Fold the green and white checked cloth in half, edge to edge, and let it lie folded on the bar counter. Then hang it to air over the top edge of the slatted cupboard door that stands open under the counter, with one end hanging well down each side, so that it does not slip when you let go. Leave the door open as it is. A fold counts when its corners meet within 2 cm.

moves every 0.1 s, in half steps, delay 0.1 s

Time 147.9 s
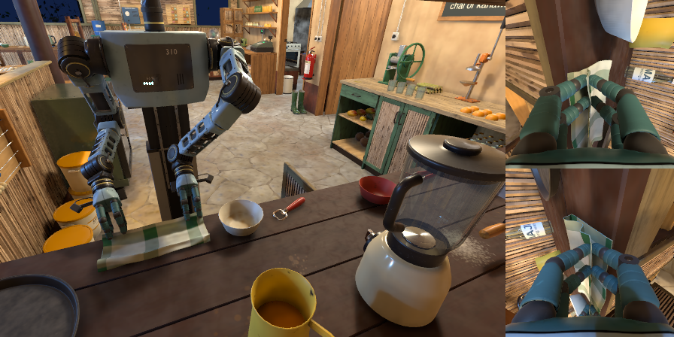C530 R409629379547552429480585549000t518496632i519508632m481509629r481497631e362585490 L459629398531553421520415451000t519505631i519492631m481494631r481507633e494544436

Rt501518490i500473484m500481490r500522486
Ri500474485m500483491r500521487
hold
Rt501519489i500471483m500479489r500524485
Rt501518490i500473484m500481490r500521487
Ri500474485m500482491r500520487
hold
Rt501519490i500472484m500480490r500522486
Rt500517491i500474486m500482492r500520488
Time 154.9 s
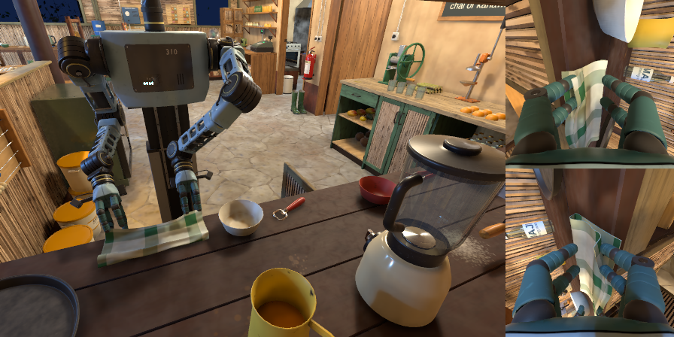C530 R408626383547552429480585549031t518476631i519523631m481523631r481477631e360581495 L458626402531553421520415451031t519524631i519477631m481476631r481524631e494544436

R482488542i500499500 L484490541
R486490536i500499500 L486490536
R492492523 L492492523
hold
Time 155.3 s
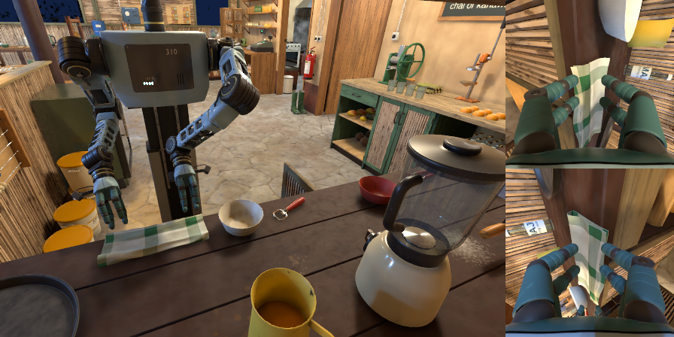C530 R405625389547552429480585549030t518477631i519523631m481523631r481477631e357577500 L455625409531553421520415451031t519523631i519477631m481476631r481523631e493546436

hold
hold
R503494498508498502500 L501494497506500503500e505484497
R506486494518494504500 L502486495516500507500
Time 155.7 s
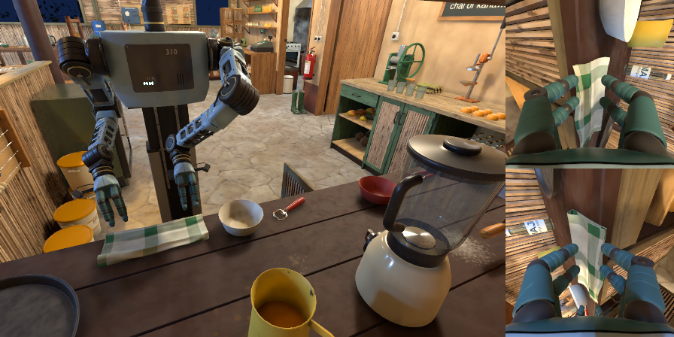C530 R405625390547552429480585549030t518477631i519523631m481523631r481477631e357577500 L455624410531553421520415451031t519523631i519477631m481476631r481523631e493546436

R509478488530490504500 L505478488526500510500
R512474484538488506500 L506474483536500514500
R513474479543490508500 L508474477539500517500
R513474474546492513500 L508474473542500518500
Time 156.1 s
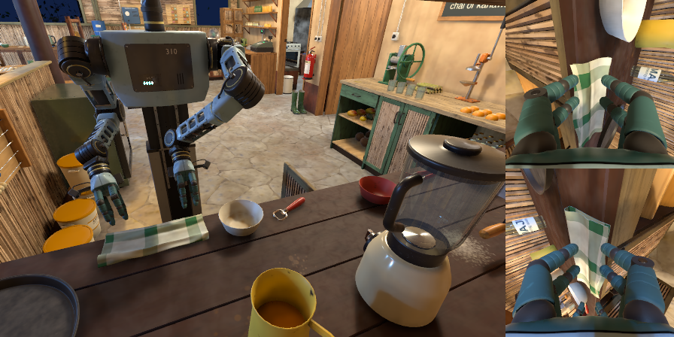C530 R407622388550564442475575561030t518477631i519523631m481523631r481477631e362583493 L455622407528567431525426438031t519523631i519477631m481476631r481523631e501537436

R513478470545496518500 L511478471543500519500
R515480466544498521500e523554374 L512482468543500519500
R516484463542502525500e503544358 L513486465543500519500
R515488462541504528500e490532347 L512490464543500519500
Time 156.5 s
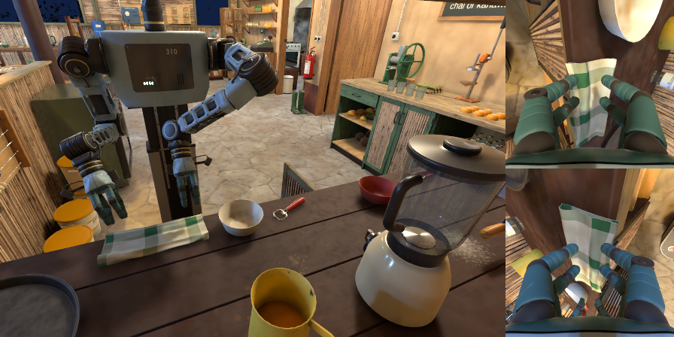C530 R409619383545581462468554578030t518477631i519523631m481523631r481477631e366592474 L457619403521584450531446422031t519523631i519477631m481476631r481523631e509529438

R514490460540506530500e487518342 L512492461543500519500
R513494458538506531500e491504342 L514498460543500519500
R515500457535506533500e501490350 L516504459540500519500
R515508457531504535500e509480362 L516510459539500520500
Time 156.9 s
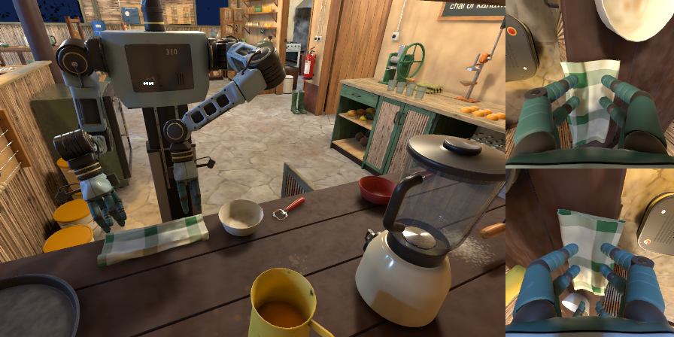C530 R411618378531593479464532588030t518477631i519523631m481523631r481477631e364594454 L459618397513595471535468412031t519523631i519477631m481476631r481523631e512527440

R515516457527504540500e518470373 L516518459535500517500
R515522457523504540500e523464386 L516528459532500516500
R512528461516504532500e518466410 L513532463525500511500
R509534467510502522500e507470432 L512536468517500509500
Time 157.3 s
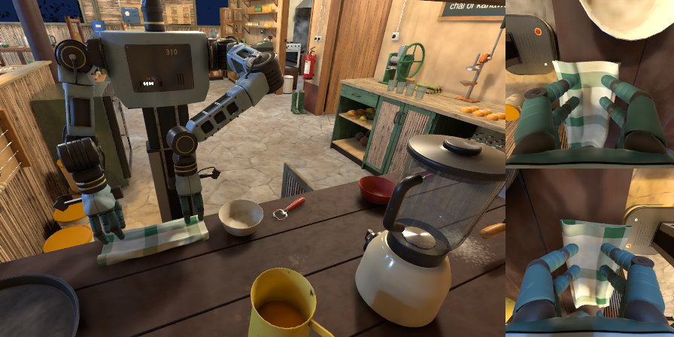C530 R414622369507600497462506592030t518477631i519523631m481523631r481477631e367588428 L462622389502600495538494408031t519523631i519477631m481476631r481523631e510534439

R507536475e497478454 L513536474
R506536483500500504500e490482466 L511534478
R507534487e491486475 L511530482
R506528490e494488481 L508524486t500499500i500501500m500501500r500499500
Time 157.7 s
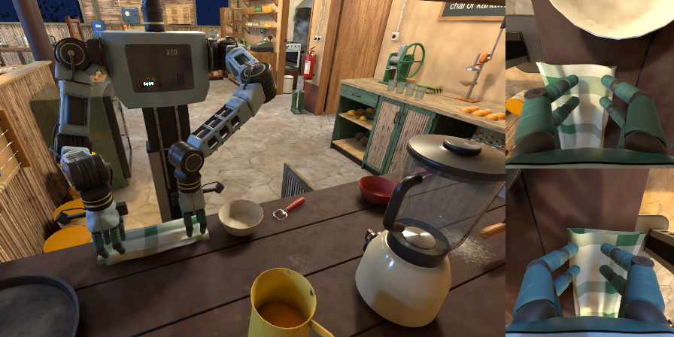C530 R415627365500600500462500593030t518477631i519523631m481523631r481477631e366586423 L463628385499600500538501407031t519523631i519477631m481476631r481523631e507538438

R503518494 Lt500495499i500507499m500507499r500493499
L503506496t500491497i500513496m500513496r500487496
Lt500491497i500514496m500514496r500486496
R501502502 Lt500495499i500508498m500508498r500492498
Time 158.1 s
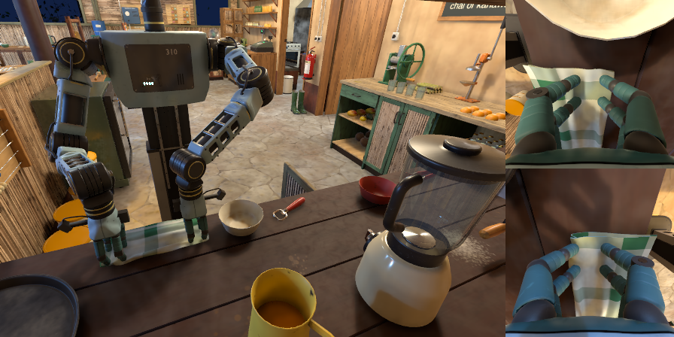C530 R416631364500600499462500593029t519478631i519523631m481523631r481477631e365584421 L464631383500600500538500407017t519517629i519484629m481484629r481516629e504540438

Lt500499501i500501501m500501501r500499501
Rt500499501 Lt500509503i500488504m500488504r500513504
hold
Rt500498501r500499500 Lt500508502r500510502
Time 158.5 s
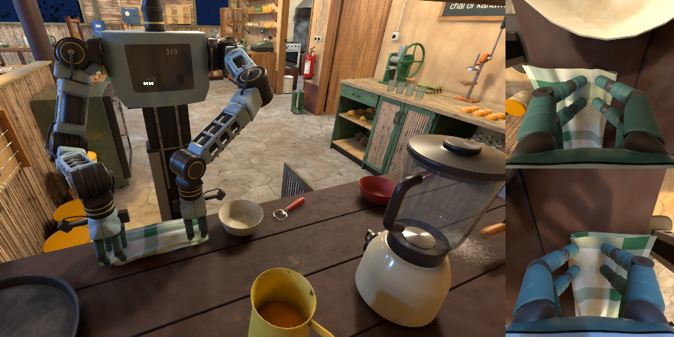C530 R416631363500600499462500593029t519478631i519523631m481523631r481477631e365584420 L464631383500600500538500407013t519516630i519487629m481487629r481513629e504540438

Lt500506501i500492501r500506501
hold
Lt500504501i500494501m500498500r500504501
Li500495501m500498500r500504501
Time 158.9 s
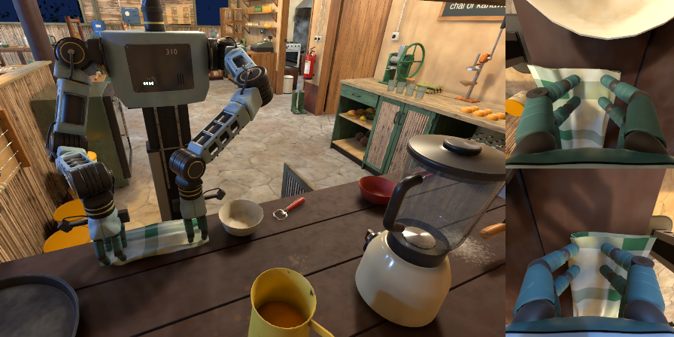C530 R416631364500600499462501593029t519478631i519523631m481523631r481477631e365584420 L464631383500600500538500407029t519523631i519478631m481478631r481521631e504540438

Rt500497500 Lm500498500r500504500
Lm500499500
Lt500502500r500503500
R503502496 L503502498
R506502490t500498501e503490485 L503502494
R510504481e505486476 L506502490
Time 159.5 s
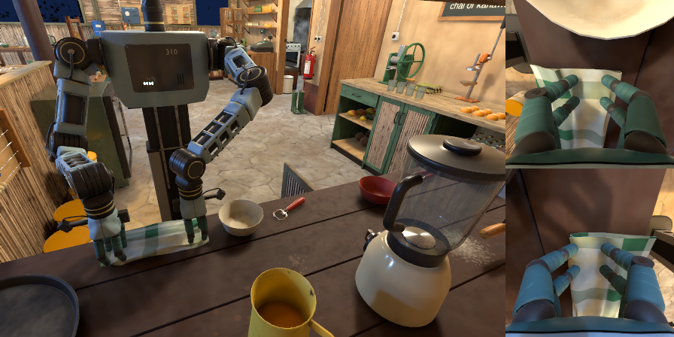C530 R416631363500600499462500593030t519477631i519523631m481523631r481477631e365584420 L464631383500600500538500407032t519524631i519476631m481477631r481524631e504540438

R511504475e507482471 L505502488
R511504475e509482472 L507504487i500498501
R510502474e510480474 L507502487t500501500i500499501
R509486479e502478471 L506484490r500501501
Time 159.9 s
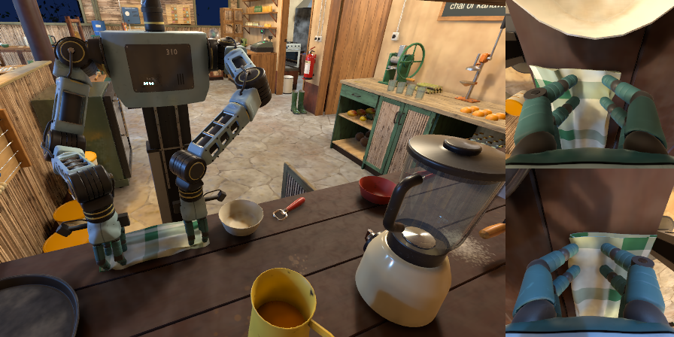C530 R418631359499600499462500593030t519477631i519523631m481523631r481477631e366581415 L465631380500600500538500407033t519524631i519475631m481477631r481524631e503541437

R506466485e492476470 L505466493500504500500
R502452495t500499500e483474470 L502456499500516500500t500499500i500501500
R497446502t500501500e478474473 L500458504500528500500i500502499r500499500
R494452506t500502499e478476478 L499470510500538500500r500498499
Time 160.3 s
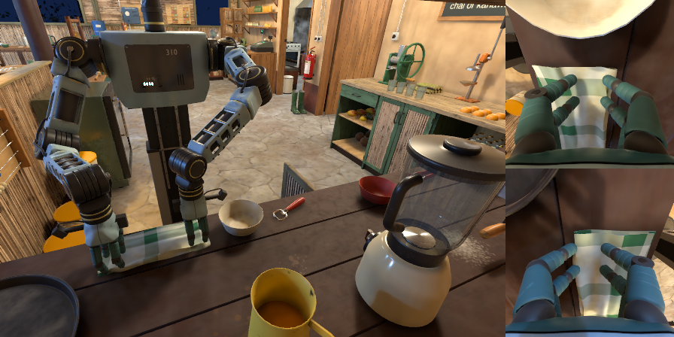C530 R418626356500600499462500593032t519475632i519523631m481523631r481477631e364577410 L466626379500600500533500406034t519524631i519475632m481477631r481525632e505538437

R492462507e482480480 L498480508500544500500t500499500
R493470504e484482484 L499488507500546500500i500501500
R492474502e485484486 L498490505500546500500
R492474502e486484487 L499492507500546500500
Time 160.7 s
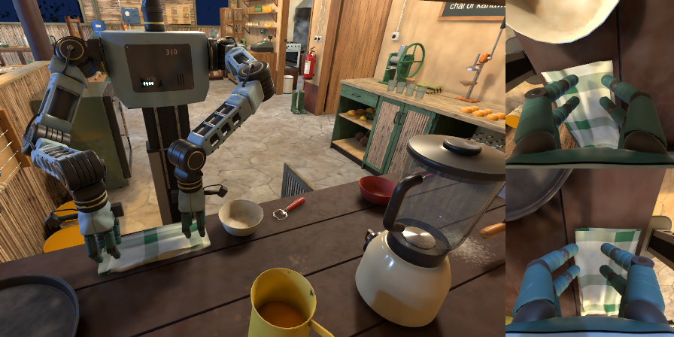C530 R417619357500600499462501593030t519477631i519523631m481523631r481477631e360574408 L465623380500600500509500400031t519523631i519477631m481477631r481523631e506536437

R491474505e486484487 L498492508500548500500
R492474507e486482487 L498492508500548500500
R492474507e486482487 L498490508500546500500
R493474504e489482488 L499490507500546500500
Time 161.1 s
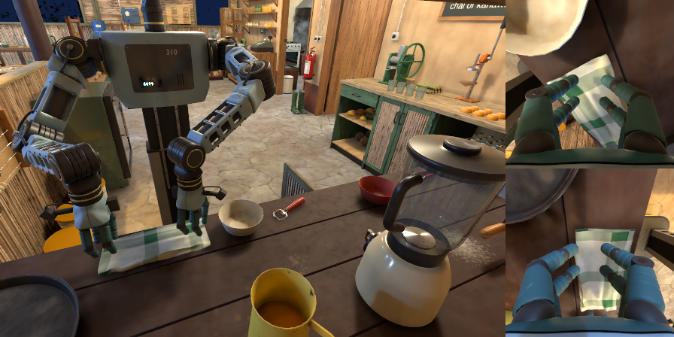C530 R416616357500600499462501593030t519477631i519523631m481523631r481477631e358572407 L465622381500600500485500401030t519523631i519477631m481477631r481523631e506536438

R490474503e489482488 L499490507500546500500
R493474504e489482488 L499492507500546500500
R491474505e488482486 L499492507500546500500
R494474506e489482488 L498492508500546500500
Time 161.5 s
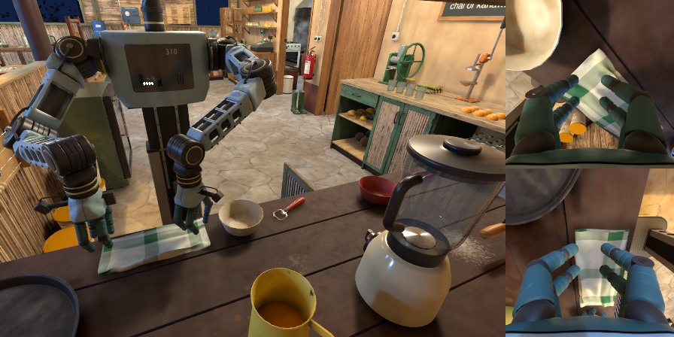C530 R414611358500600499462501593030t519477631i519523631m481523631r481477631e354568404 L465620381500600500456500410030t519523631i519477631m481477631r481523631e507534438

R491472505e489480488 L499492510500546500500
R491474505e489480488 L500492509500546500500
R491474505e489480488 L500492509500546500500
R493474504e489480488 L499492507500546500500
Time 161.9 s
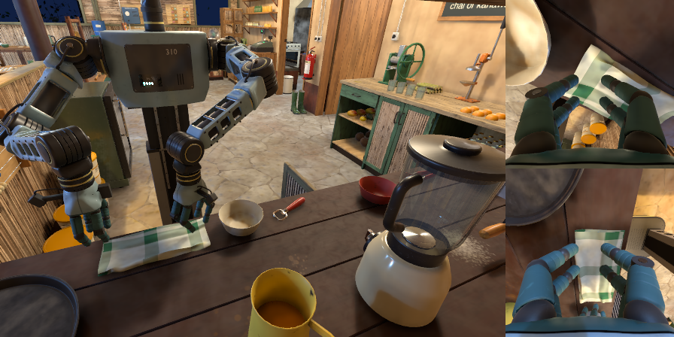C530 R413607358500600499462501593030t519477631i519523631m481523631r481477631e352565403 L464619382500600500433500426030t519523631i519477631m481477631r481523631e508534438

R494474506e491480489 L499492507500546500500
R493472504e490480490 L499492507500546500500
R492474507e490480490 L499490507500546500500
R493476504e490480490 L499492507498540501500
